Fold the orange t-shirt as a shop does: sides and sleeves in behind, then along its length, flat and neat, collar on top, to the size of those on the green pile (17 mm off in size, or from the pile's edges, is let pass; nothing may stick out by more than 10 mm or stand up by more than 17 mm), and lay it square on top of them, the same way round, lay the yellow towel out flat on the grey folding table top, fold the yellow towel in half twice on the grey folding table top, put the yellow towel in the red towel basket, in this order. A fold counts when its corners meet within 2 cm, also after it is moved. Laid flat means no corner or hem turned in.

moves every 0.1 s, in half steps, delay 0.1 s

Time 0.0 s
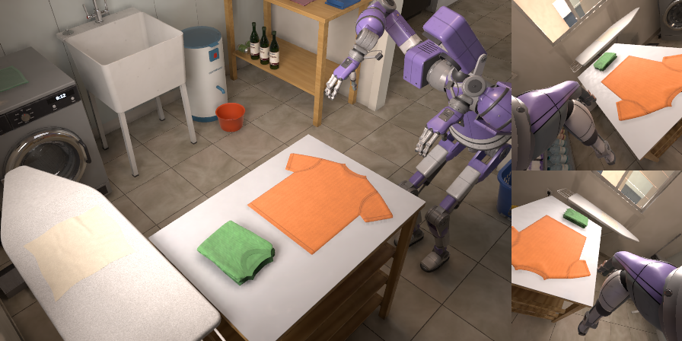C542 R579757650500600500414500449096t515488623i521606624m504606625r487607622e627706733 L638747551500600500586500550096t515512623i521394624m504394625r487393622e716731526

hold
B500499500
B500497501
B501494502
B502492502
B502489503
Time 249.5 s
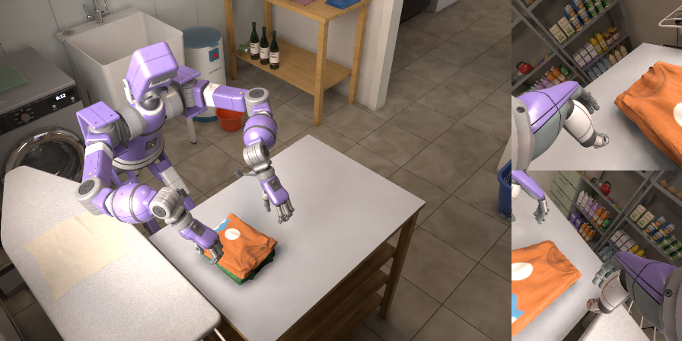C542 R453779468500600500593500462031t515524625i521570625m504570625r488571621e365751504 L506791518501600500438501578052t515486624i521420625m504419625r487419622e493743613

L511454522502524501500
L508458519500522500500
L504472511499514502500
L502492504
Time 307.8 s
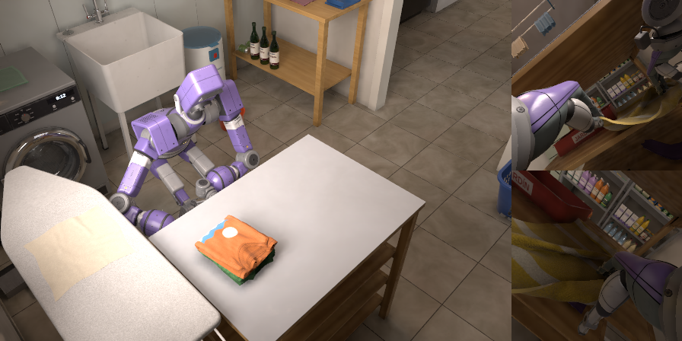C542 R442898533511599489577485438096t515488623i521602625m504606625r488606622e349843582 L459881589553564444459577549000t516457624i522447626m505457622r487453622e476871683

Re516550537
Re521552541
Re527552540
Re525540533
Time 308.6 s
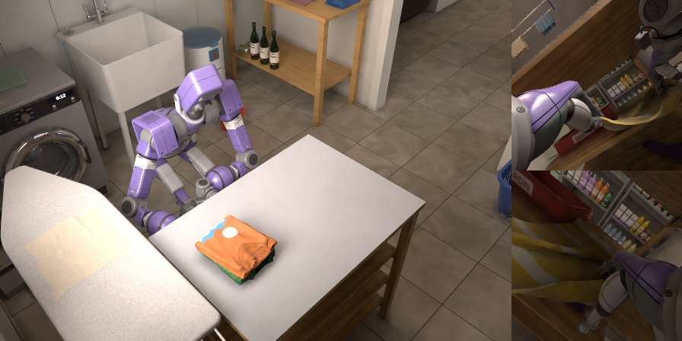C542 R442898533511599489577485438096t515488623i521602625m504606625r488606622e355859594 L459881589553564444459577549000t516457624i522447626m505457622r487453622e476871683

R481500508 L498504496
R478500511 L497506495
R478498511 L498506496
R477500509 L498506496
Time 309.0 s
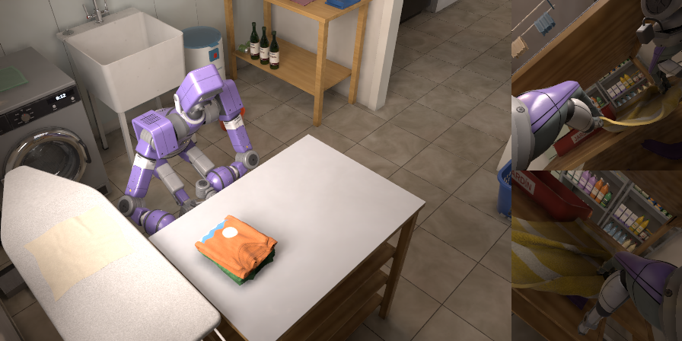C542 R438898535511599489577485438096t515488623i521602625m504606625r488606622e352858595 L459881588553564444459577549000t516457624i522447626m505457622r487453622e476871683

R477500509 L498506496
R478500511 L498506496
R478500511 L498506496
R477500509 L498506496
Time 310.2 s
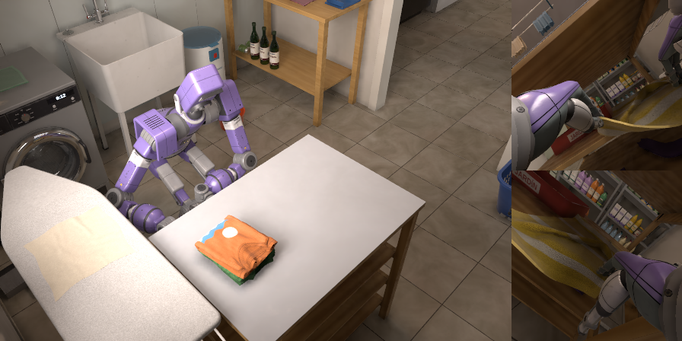C542 R424898541512598487574482435096t515488623i521602625m504606625r488606622e337855604 L457885585553564444459577549000t516457624i522447626m505457622r487453622e473872681

R481504510498506499500 L498504496
R481502510500506497500 L498504496
R481502510500504497500 L498504496
R488502505498502499500
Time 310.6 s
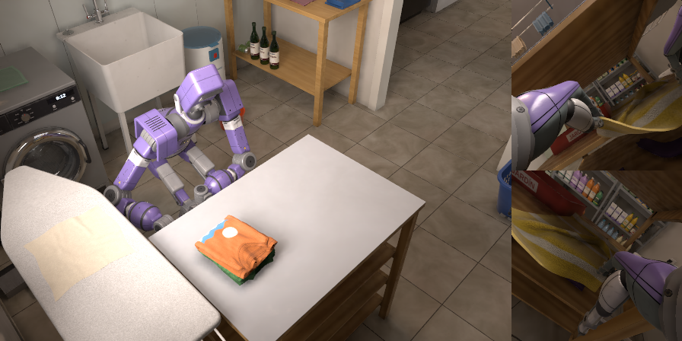C542 R420899544514598486571480433096t515488623i521602625m504606625r488606622e334855609 L457886584553564444459577549000t516457624i522447626m505457622r487453622e472872680

L498502499
hold
hold
hold
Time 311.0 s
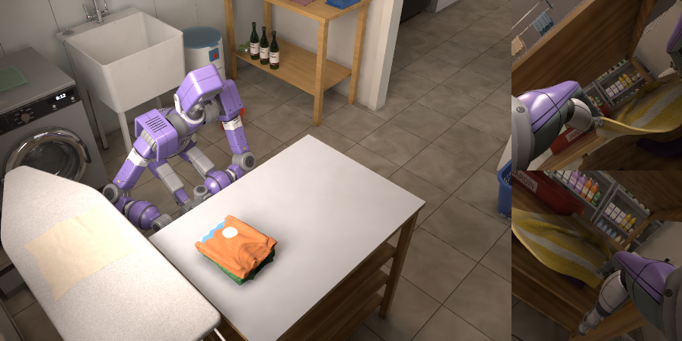C542 R418899544514598485571479432096t515488623i521602625m504606625r488606622e333855610 L457887584553564444459577549000t516457624i522447626m505457622r487453622e472872680

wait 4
R507496495503500503500
R512492492506502505500
R513490490508502506500
R513490490506502505500
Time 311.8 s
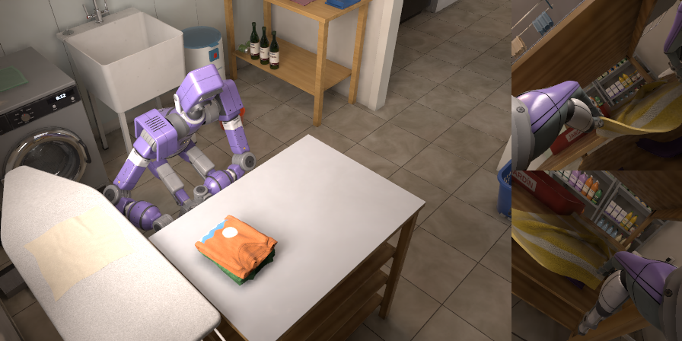C542 R420898543512598487571482431096t515488623i521602625m504606625r488606622e334855608 L457887584553564444459577549000t516457624i522447626m505457622r487453622e472872680

R513494487503502503500
R515500484
R518502484
R518502484
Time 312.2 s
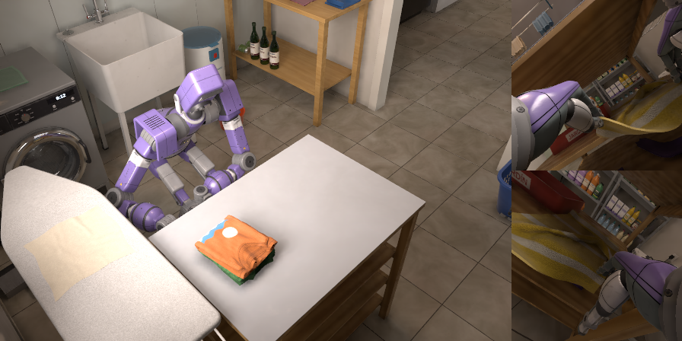C542 R423897541510599490570486430096t515488623i521602626m504606625r488606622e338856603 L457887584553564444459577549000t516457624i522447626m505457622r487453622e472872680

R512504489
R504508495
R501510498
R503508497
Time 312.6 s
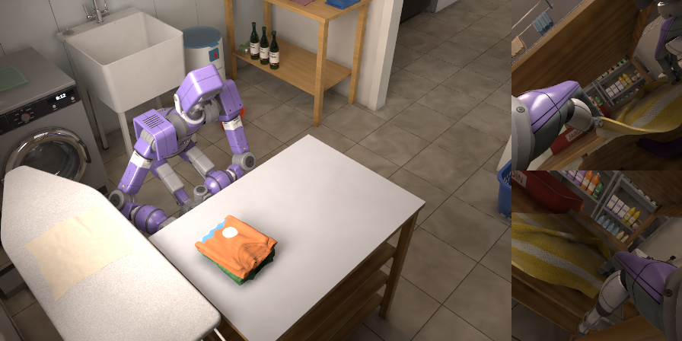C542 R425898538510599490570486430096t515488623i521602625m504606625r488606622e341857602 L457887584553564444459577549000t516457624i522447626m505457622r487453622e472872680

R505506494i500505498
R510506490i500506498
R512506489i501506498
R512504489i501505498
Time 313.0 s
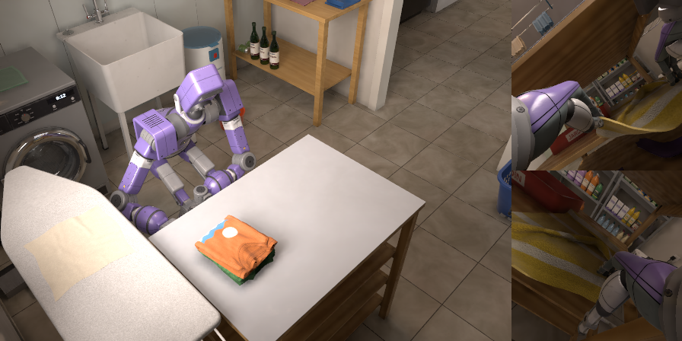C542 R427899537510599489570485430096t515488623i521604625m504607625r488606622e343857601 L457887584553564444459577549000t516457624i522447626m505457622r487453622e472872680

R512504489m501500500
R513504487
R513502487
R512504489
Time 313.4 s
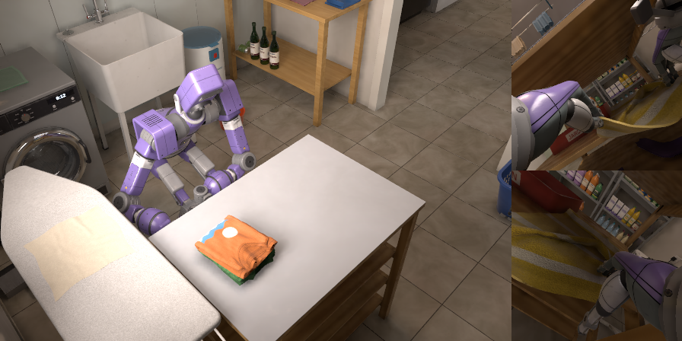C542 R429899534510599489570485430096t515488623i521605624m504607625r488606622e346858599 L457887584553564444459577549000t516457624i522447626m505457622r487453622e472872680

R512504489
R510502488m500499501
R506498492
R501492498
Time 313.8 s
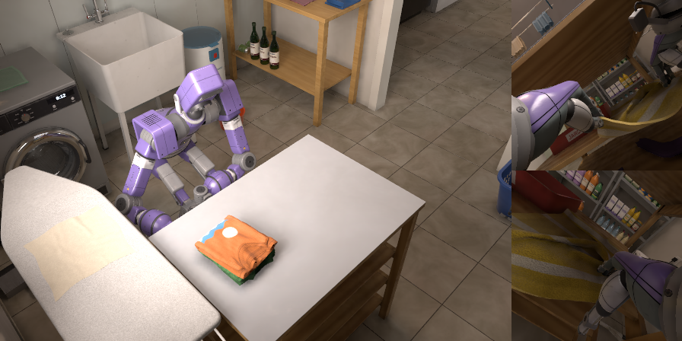C542 R432899532510599489570485430096t515488623i521605624m505607625r488606622e349858597 L457887584553564444459577549000t516457624i522447626m505457622r487453622e472872680

R499488502m499500500
R499488502i500502500
R499492502i500501500
hold
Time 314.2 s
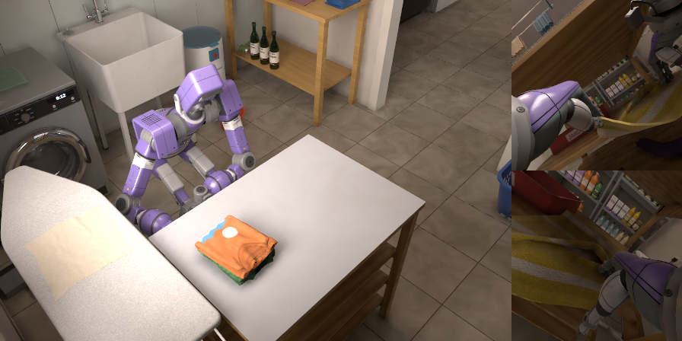C542 R432897532510599490570486430096t515488623i521606624m504606626r488606622e349858596 L457887584553564444459577549000t516457624i522447626m505457622r487453622e472872680

R500500500
hold
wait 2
R496502505494500495500t500504501i500492501m500496499r500496500
R491506508487502487500t500510501i500486501m500490499r500490500
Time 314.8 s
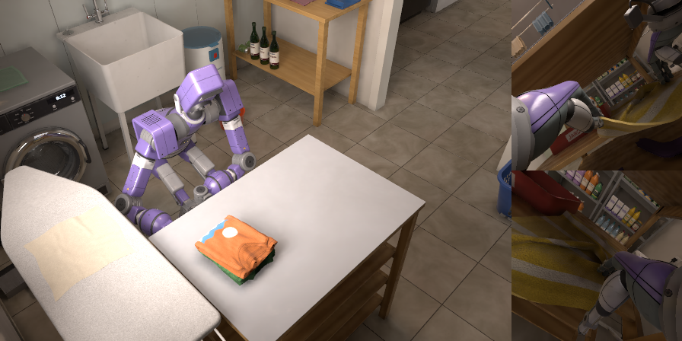C542 R432896532510599490570486430096t515488623i521606624m504606626r488606622e349858596 L457887584553564444459577549000t516457624i522447626m505457622r487453622e472872680

R490508510484502485500t500513501i500486501m500488500r500488500
R491508508484502485500t500513500i500488500m500487500r500489500
R491508508484502485500t500512500i500495500m500487500r500488500
R490508510484502485500t500505500i500496500m500495500r500490500
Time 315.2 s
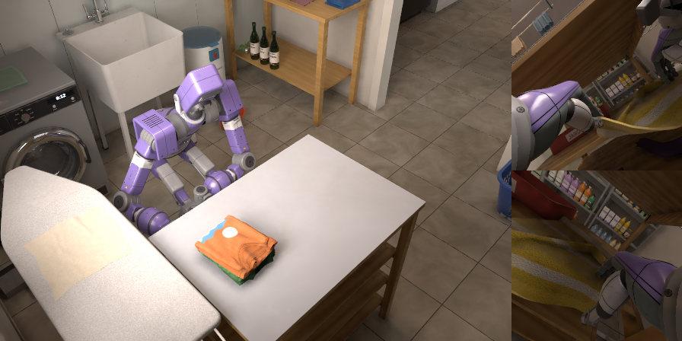C542 R430897533518596481568474431078t515500624i521591626m504595625r488595622e344860604 L457887584553564444459577549000t516457624i522447626m505457622r487453622e472872680

R490508510484502485500t500505500i500496500m500495500r500495500
R490508510484502485500t500504500i500498500m500499500r500498500
R490508510484502485500t500513500i500494500m500497500
R491508508484502485500t500501500i500499500m500499500
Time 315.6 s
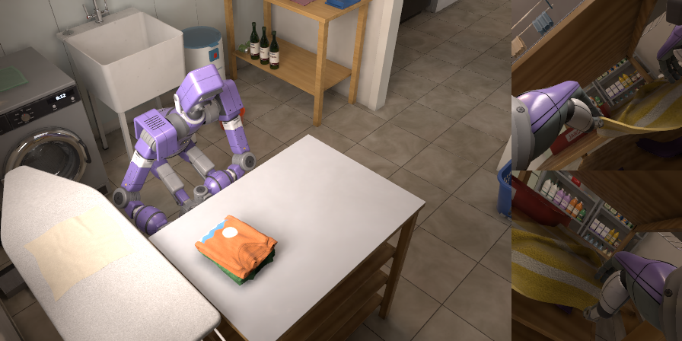C542 R428899535530590468562456435060t515509624i521584626m504585625r488584622e342864614 L457887584553564444459577549000t516457624i522447626m505457622r487453622e472872680

R495508503486500486500m500499500
R496506502486500486500
R497506500485500487500
R497506500485500487500
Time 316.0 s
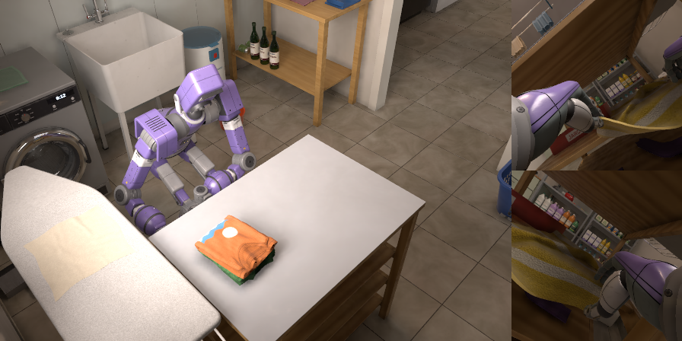C542 R427900536540581458555442440057t515511624i521583626m504584625r488584622e341866621 L457887584553564444459577549000t516457624i522447626m505457622r487453622e472872680

R497508500486500486500
R499506502486500486500
R500506500486500486500
R498508499486500486500
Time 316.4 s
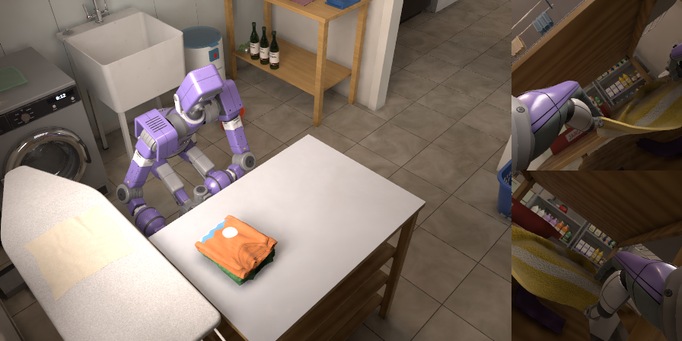C542 R427901535548572449549430448057t515511624i521583626m504584625r488584622e342867625 L457887584553564444459577549000t516457624i522447626m505457622r487453622e472872680

R498506499486500489500
R497506500486500489500
R497506500486500486500
R498506499487500487500
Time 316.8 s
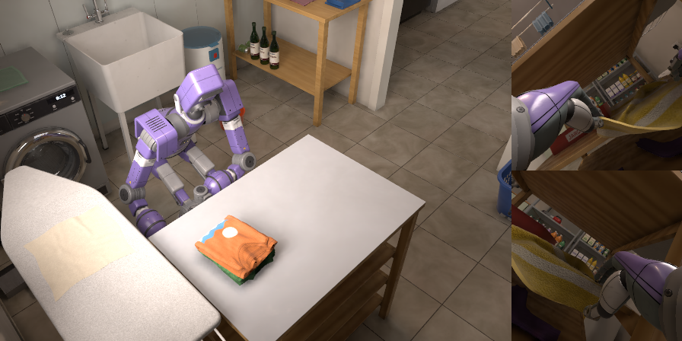C542 R427902535554561442542420456057t515511624i521583626m504584625r488584622e345869626 L457887584553564444459577549000t516457624i522447626m505457622r487453622e472872680

R498504499492500491500
R500502500497500497500
hold
hold
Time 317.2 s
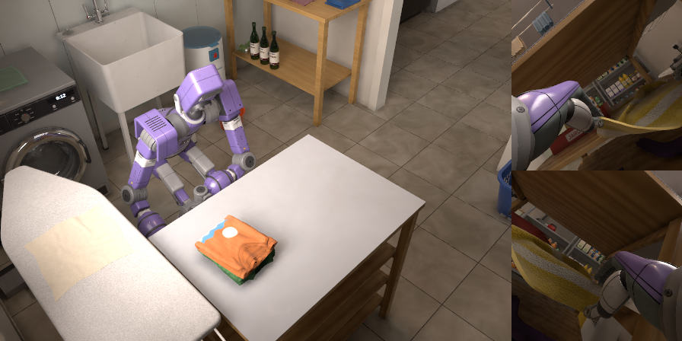C542 R426902535558553438536415461057t515511624i521583626m504584625r488584622e347870626 L457887584553564444459577549000t516457624i522447626m505457622r487453622e472872680

hold
R491502511497500497500t500494500i500506500m500505500r500505500 L500498500
R482506522494500495500t500492500i500508500m500507500r500507500 L499498502
R480508525494500495500 L499498502
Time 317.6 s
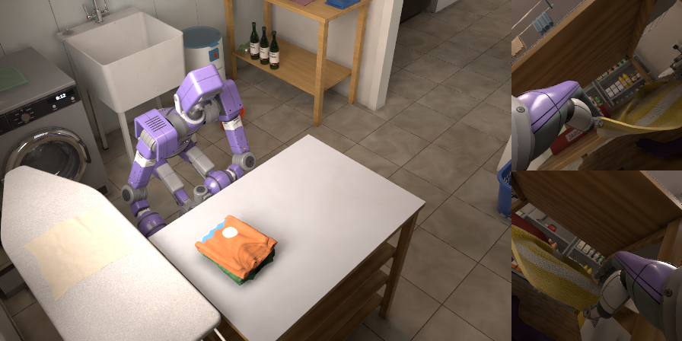C542 R425903536559551437535414463063t515508624i521586626m504586625r488587622e346870627 L457886584553564444459577549000t516457624i522447626m505457622r487453622e472872680

R480508525494500495500 L499498502
R480508525492500494500 L500498503e507498498
R480508525492500494500 L499498504
R481506523492498494500 L499496502
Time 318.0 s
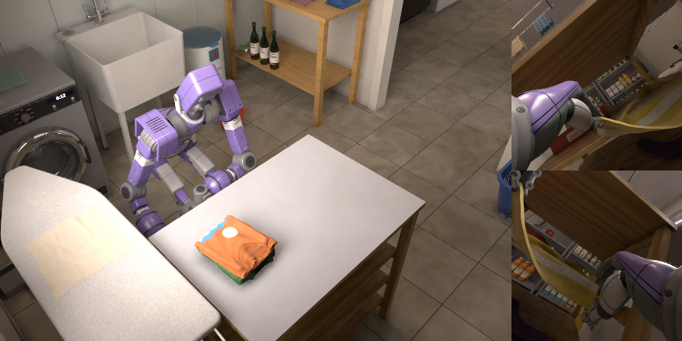C542 R421904542561545435532411467072t515503624i521590626m504590625r488591622e345870631 L457886585553564444459577549000t516457624i522447626m505457622r487453622e472871680

R483506524493498496500 L497496503
R489506517494500498500 L495494506
R495504509495500496500 L493492512
R497500503 L494488513
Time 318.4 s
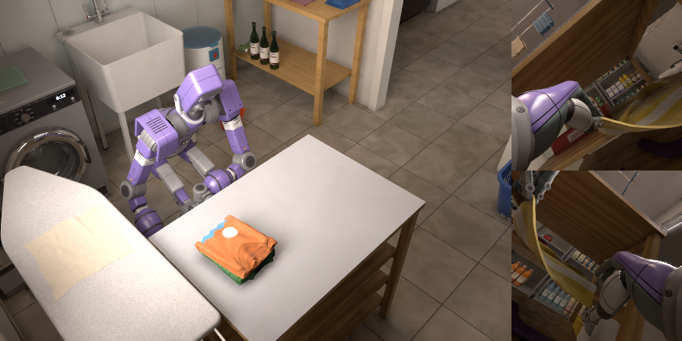C542 R418905546562540433529408472072t515503624i521591626m504590625r488591622e344870634 L456885586552564444459577549000t516457624i522447626m505457622r487453622e473872680

R497500503497500497500 L494488513
R499502504497500497500 L491488514498500499500
R499502504497500497500 L491488514
R499500504497500497500 L493488512
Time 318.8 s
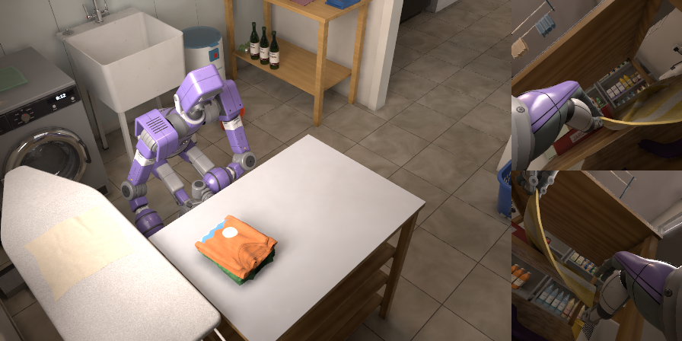C542 R418905547563537432527407474072t515503624i521591626m504590625r488591622e345870634 L454882589553563443459577548000t516457624i522447626m505457622r487453622e473872682

R499502504497500497500 L493488512498500499500
R499502504497500497500 L493488515
R499502504497500497500 L493488515
R499500504496500499500 L491488514498500499500e503500500
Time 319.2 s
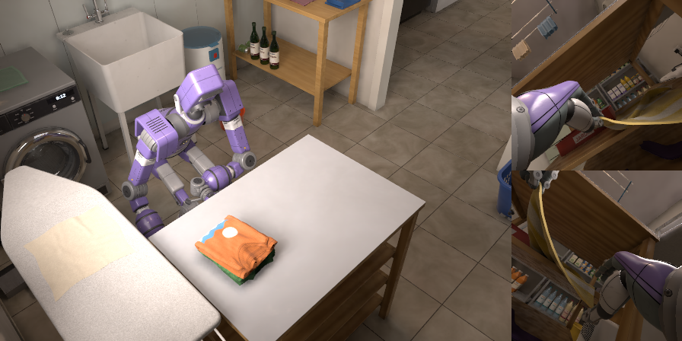C542 R417905548564534431525406477072t515503624i521591626m504590625r488591622e345871634 L452879592553563443460578548000t516457624i522447626m505457622r487453622e472873683

R497502503496500499500 L491488514
R496502505497498497500 L493488512
L493490512
R500500503498500499500 L496494507
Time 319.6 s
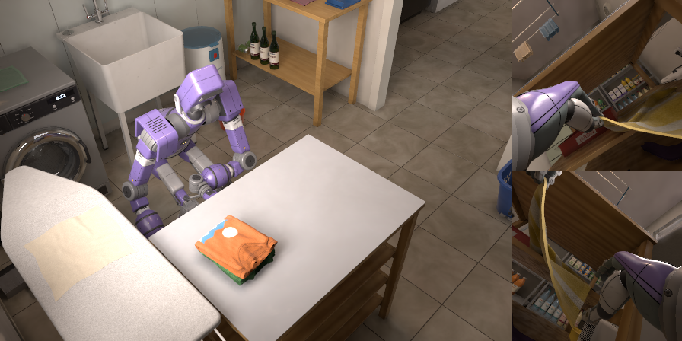C542 R417905549565531431524405479072t515503624i521591626m504590625r488591622e346871634 L451877595553562442460579547000t516457624i522447626m505457622r487453622e473873684

hold
L500500500
hold
hold
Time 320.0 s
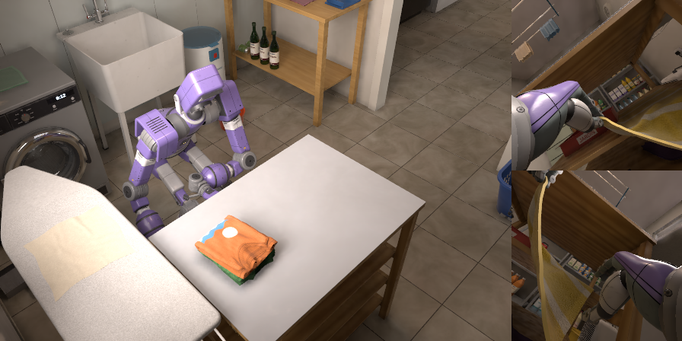C542 R417905549565531431524405480072t515503624i521591626m504590625r488591622e346871634 L450876595553562442460579547000t516457624i522447626m505457622r487453622e472873684

hold
hold
hold
hold
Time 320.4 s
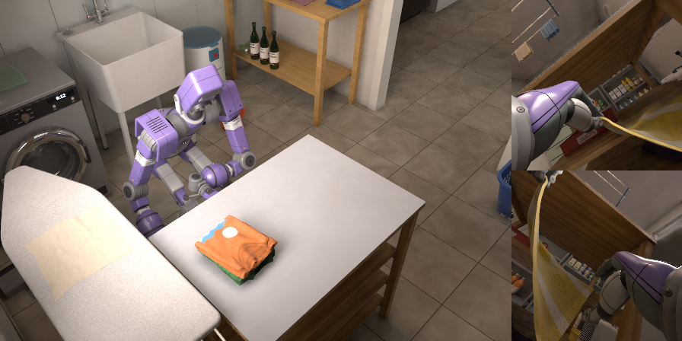C542 R417905549565531431524405480072t515503624i521591626m504590625r488591622e346871634 L450876595553562442460579547000t516457624i522447626m505457622r487453622e472873684

hold
hold
L499498502
hold
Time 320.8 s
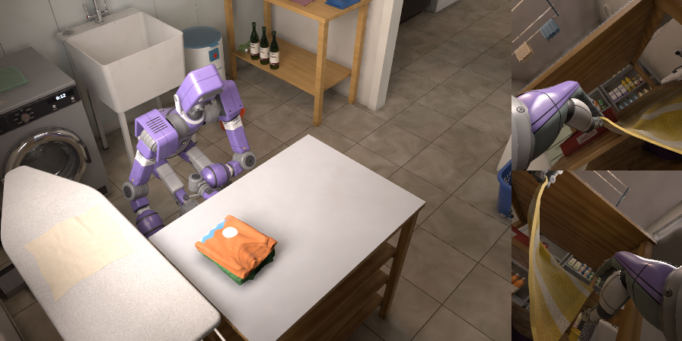C542 R417905549565531431524405480072t515503624i521591626m504590625r488591622e346871634 L450876595553562442460579547000t516457624i522447626m505457622r487453622e472873684

hold
hold
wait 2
R489490507505500504500 L500498500
R479480516511500509500 L499494502502500501500
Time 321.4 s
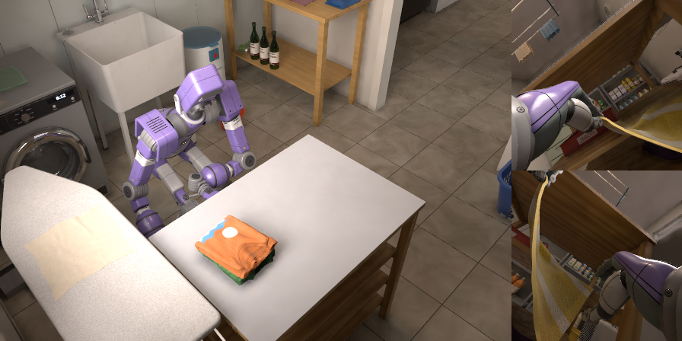C542 R417905549565531431524405480072t515503624i521591626m504590625r488591622e346871634 L450876596553562442460579547000t516457624i522447626m505457622r487453622e472873684

R475474521511500512500 L497492503
R476474519510500510500 L496494502502500501500
R478474518511500509500 L496496502503500503500
R476474519511500509500 L497494503
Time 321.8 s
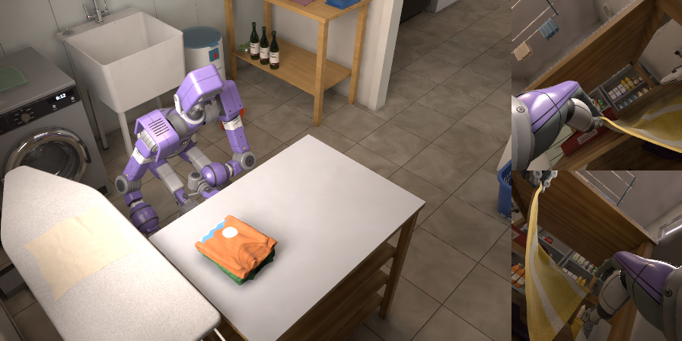C542 R412901553562541433531409473072t515503624i521591626m504590625r488591622e337866640 L450875596553563443460578548000t516457624i522447626m505457622r487453622e472873684

R478476521510500510500 L497494503502500501500
R479476519510500510500 L497494503503500503500
R478476518512500510500 L499494502
R476474519512500510500 L499494502502500501500
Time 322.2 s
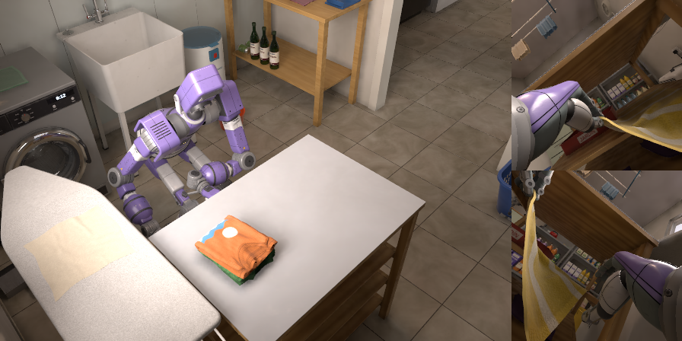C542 R407896557559551437538414465072t515503624i521591626m504590625r488591622e328859646 L449874597552565444458576550000t516457624i522447626m505457622r487453622e471873684

R478476518510500510500 L497494503503500503500
R479478516508500509500 L497494503
R487486510506500505500
hold
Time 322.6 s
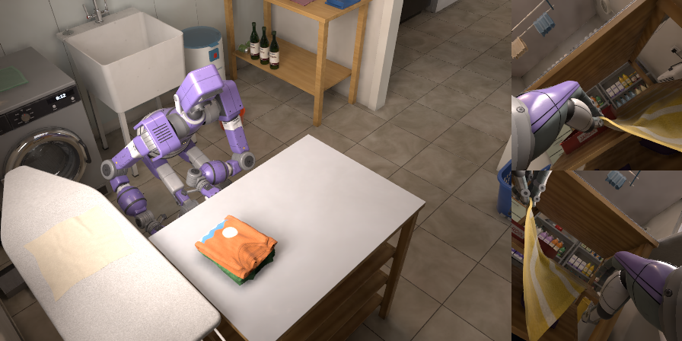C542 R402891561554561442544421458072t515503624i521591626m504590625r488591622e322851650 L449873597551567445457575551000t516457624i522447626m505457622r487453622e471873684

hold
R500500500
hold
hold
R500492500e498492499 L499492502e486500514
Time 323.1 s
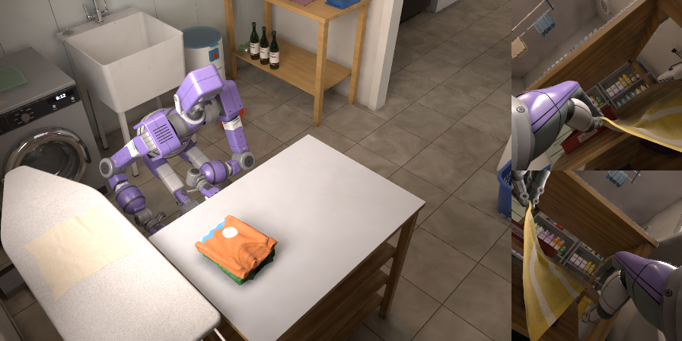C542 R401890562554562443545421457072t515503624i521591626m504590625r488591622e321850651 L449872597551567445457575551000t516457624i522447626m505457622r487453622e471873684

R500482500e498484499 L499480502e466496532
R500470500e499476502 L500470500e457484540
R500462500e499468502 L500462500e457472540
R500454500498500499500e497464503 L500454500e457466537
